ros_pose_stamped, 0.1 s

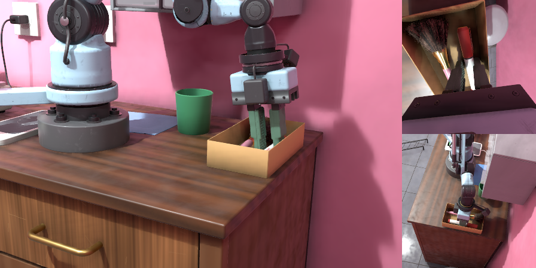R 174 281 800, 11 11 -99, 70 70 16, 21. Camera 854 -50 1042, -91 29 -29, 29 96 2
pose: {position: {x: 0.1738, y: 0.2809, z: 0.8004}, orientation: {x: 0.383, y: 0.921, z: 0.073, w: 0.030}}
gripper: {position: 0.0214}

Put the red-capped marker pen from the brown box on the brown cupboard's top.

pose: {position: {x: 0.1741, y: 0.2810, z: 0.8003}, orientation: {x: 0.383, y: 0.921, z: 0.072, w: 0.030}}
gripper: {position: 0.0003}
